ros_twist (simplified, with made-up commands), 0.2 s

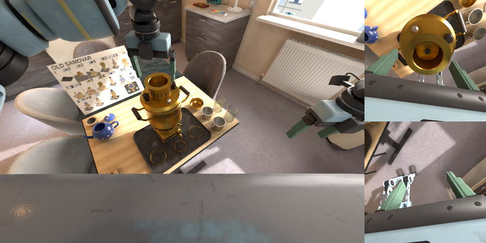R 331 -384 1052, 0 0 -100, 0 -100 0, 88. L 518 91 1129, 1 1 -100, -16 -99 -1, 110. Base. Head 0 54. Camera 146 -1 1376, 58 0 -81, 0 -100 0

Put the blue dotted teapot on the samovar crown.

right_twist: {linear: {x: 0.000, y: 0.000, z: 0.000}, angular: {x: 0.00, y: 0.00, z: 0.00}}
right_gripper: {position: 0.088}
left_twist: {linear: {x: -0.013, y: 0.146, z: 0.112}, angular: {x: 0.00, y: 0.00, z: 0.00}}
left_gripper: {position: 0.110}
cmd_vel: {linear: {x: 0.000, y: 0.000}, angular: {z: 0.00}}
head: {pan: 0.00, tilt: 0.00}
